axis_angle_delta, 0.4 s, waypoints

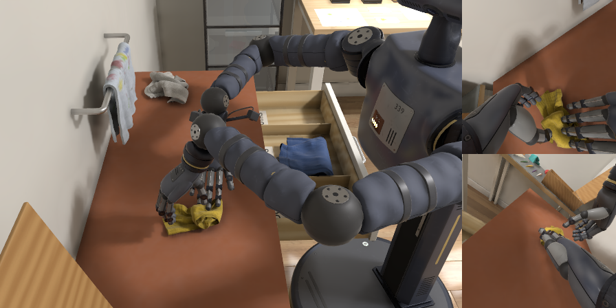R 489 -130 751, 3 7 -100, 32 94 7, 30, tips 55 104 74, 27 144 97, 4 153 102, -18 145 97, -40 123 85. L 586 -18 814, -24 1 -97, -97 5 24, 62, tips 15 -8 124, 21 -85 126, 4 -85 125, -12 -86 121, -27 -88 109. Base. Camera 671 697 1550, -20 -75 -63, -97 25 0

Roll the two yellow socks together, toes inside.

right position: 0.0 0.0 0.0; rotation: -0.90 0.03 -0.43 0.1; gripper: 2.9; thumb: 0.0 0.0 0.0; index: 0.0 0.0 0.0; middle: 0.0 0.0 0.0; ring: 0.0 -0.1 0.0; little: 0.0 0.0 0.0
left position: -3.4 0.2 1.3; rotation: -0.06 -1.00 0.00 18.1; thumb: 0.0 0.0 0.0; index: 0.0 0.0 0.0; middle: 0.0 0.0 0.0; ring: 0.0 0.0 0.0; little: 0.0 0.0 0.0
base: 0.0 0.0 0.0
